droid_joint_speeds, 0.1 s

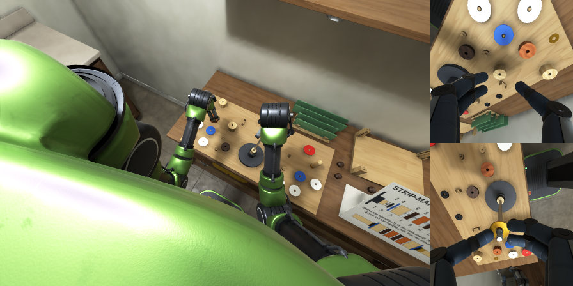R joints -36 12 122 -27 -102 -147, 464 3 301, 0 3 -100, -98 17 0, 18, tips 0 -19 129, 12 16 131, -12 15 131. L joints 10 -5 122 -7 -74 -144, 505 271 204, 20 -24 -95, 77 64 0, 42, tips 0 30 146, 12 -29 146, -12 -29 146. Torso joints 739. Base. Camera 85 31 912, 35 20 -92, 50 -87 0

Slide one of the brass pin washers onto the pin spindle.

[0.13, -0.22, 0.10, 0.29, 0.32, 0.21, 0.98, 0.000, 0.000, 0.000, 0.000, 0.000, 0.000, 0.000, 0.000, 0.000, 0.00, 0.00, 0.00, 0.00, 0.00, 0.00, 0.66, 0.000, 0.000, 0.000, 0.000, 0.000, 0.000, 0.000, 0.000, 0.000, 0.000, 0.000, 0.000, 0.00]
